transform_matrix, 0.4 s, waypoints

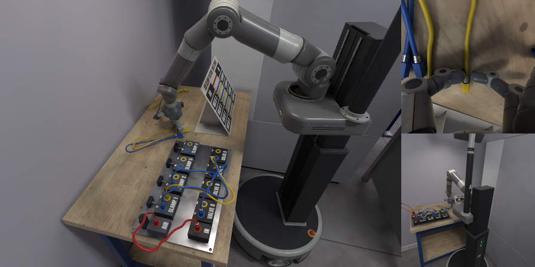R 640 -124 6, 1 -22 -98, 59 -78 18, 8, tips 0 -17 157, 30 122 159, 0 14 160, -30 125 157. Base. Camera 430 793 747, 6 -76 -65, -100 -6 -2
matrix: 0.805 0.594 0.010 0.640 0.582 -0.784 -0.216 -0.124 -0.121 0.180 -0.976 0.006; gripper: 0.008; thumb: 0.000 -0.017 0.157; index: 0.030 0.122 0.159; middle: 0.000 0.014 0.160; ring: -0.030 0.125 0.157
base: 0.000 0.000 0.000

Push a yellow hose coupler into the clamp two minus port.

matrix: 0.804 0.594 0.011 0.640 0.582 -0.784 -0.217 -0.124 -0.120 0.180 -0.976 0.006; gripper: 0.000; thumb: 0.000 -0.012 0.158; index: 0.030 0.125 0.156; middle: 0.000 0.010 0.160
